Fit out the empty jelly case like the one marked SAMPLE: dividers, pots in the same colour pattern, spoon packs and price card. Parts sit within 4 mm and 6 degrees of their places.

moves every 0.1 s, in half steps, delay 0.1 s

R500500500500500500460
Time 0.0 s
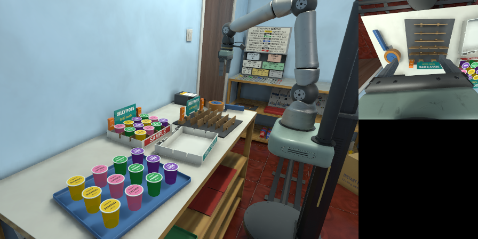C520 R567553583500600500453500412110e634466529

R489492499500498500460
R474482498500492500460
R446482495500474500460
R414488492500448500460
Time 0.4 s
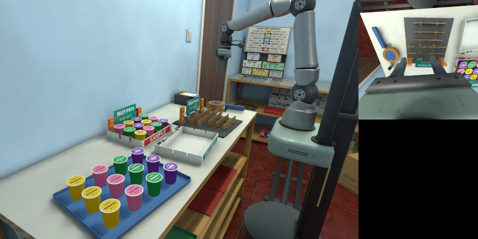C520 R561550583500600500461500408034e631467531

R404522490500428500488
R415564494500420500500
R437598495500416500500
R459616497500414500500
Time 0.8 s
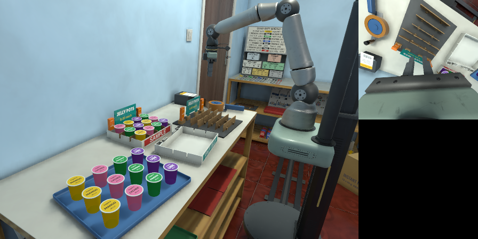C520 R542561581501600500519500402022e618473542

R477622497499414502500
R487626500499414502500
R493620501502424501500
R498610499502438501500
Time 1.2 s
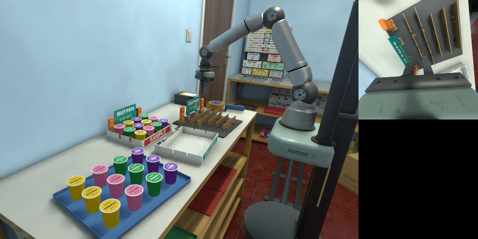C520 R538588581501600500573499432022e609481552

R499586497499460502500
R500560500499484502500
R502534501
hold
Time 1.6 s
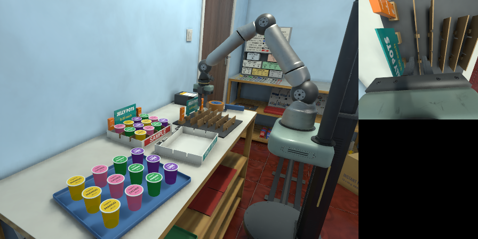C520 R538603581500600499584500446022e604486558

R500502500
hold
hold
R500510500502500501500
R503526499503500504500
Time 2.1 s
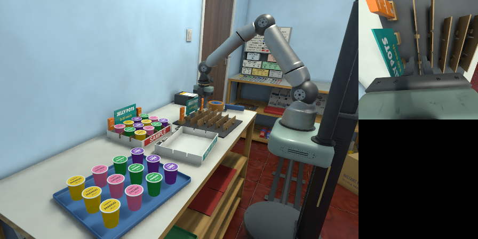C520 R538604581500600500584500446022e604487558

R503540499
R503548499501500503500
R500544500
R500534500502500501500
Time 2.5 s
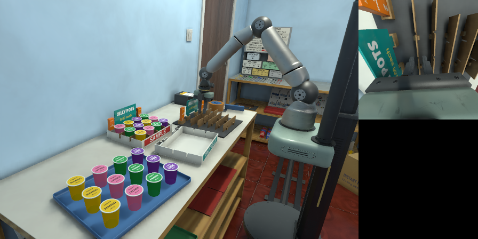C520 R539613580498600501584502446022e601490560

R499520502
R500508500
hold
hold
R500500500500500500478
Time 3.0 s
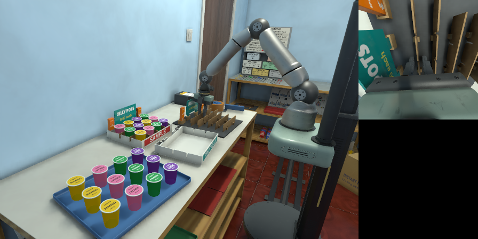C520 R539616581497600502584503446022e599491560

hold
hold
R500490500
R500474500
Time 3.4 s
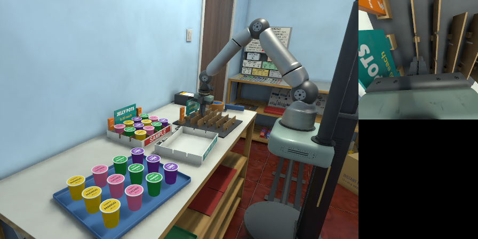C520 R539616581498600502584503446002e600491560

R497456496
R496440491
R489438465500498500500
R478446430498496499500
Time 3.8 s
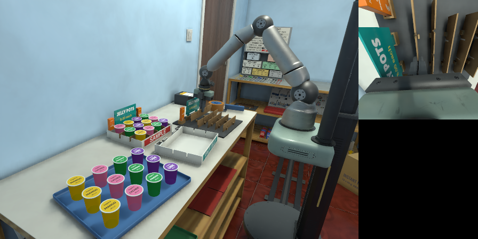C520 R538605579497600502584503446002e604485556

R468462402499494497500
R464478391499494497500
R464492387498494499500
R464498387500492500500
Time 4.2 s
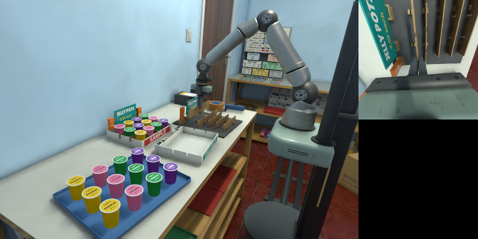C520 R531598557498600501586502450002e601482545

R462500386500492500500
R462500386498494499500
R464500387498494499500
R462500386498492499500
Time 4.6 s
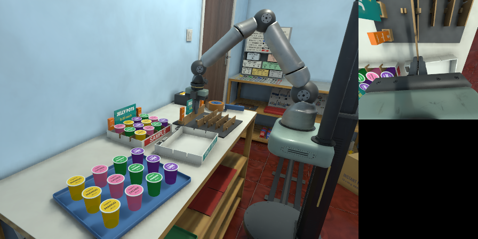C520 R523598532499600501589501454002e594484536

R462502386498492499500
R462504386500494500500
R467508395500496500500
R469514407500496500500
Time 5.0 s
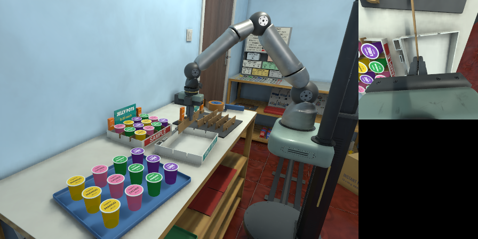C520 R515598507500600500591500459002e586489526

R478522434
R490528468
R496524491
hold
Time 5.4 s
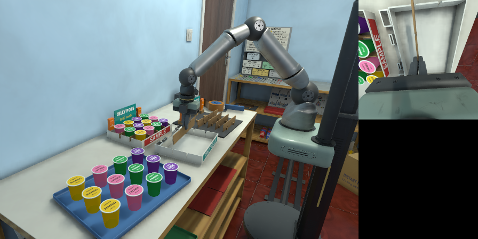C520 R511603495500600500592500460002e580493522

hold
hold
hold
R502502501503500499500
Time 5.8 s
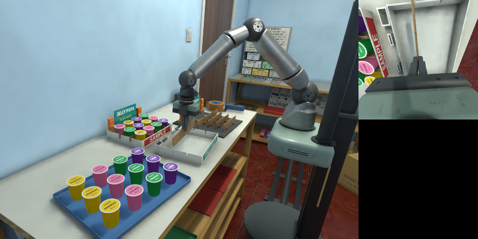C520 R511604495500600500592500460002e580493522

R503504504506500497500
R503508504506500497500
R503510504
R500510500
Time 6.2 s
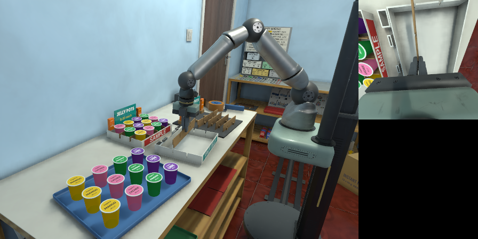C520 R512605496501600504592500460002e579494520

R498508495
R498508495
R498510499497500501500
R499512502
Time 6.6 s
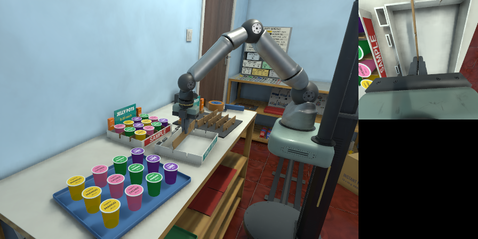C520 R511607495501600503592500460002e578495520

R502512501497500501500
R502510501496500503500
R501510503496500503500
R499510502497500501500
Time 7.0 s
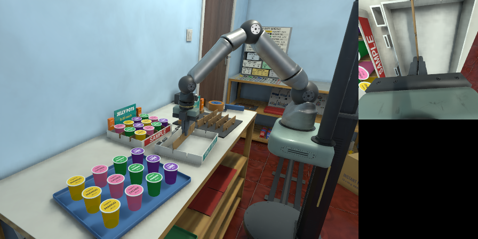C520 R512610495500600501592500460002e578496521

R500510500
R500510500
R500512500
R500512500
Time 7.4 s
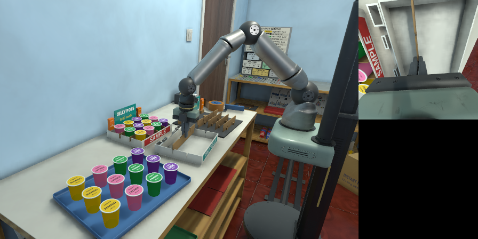C520 R512612495500600500592500460002e577497522

R500512500
R500512500
R500512500
R500510500
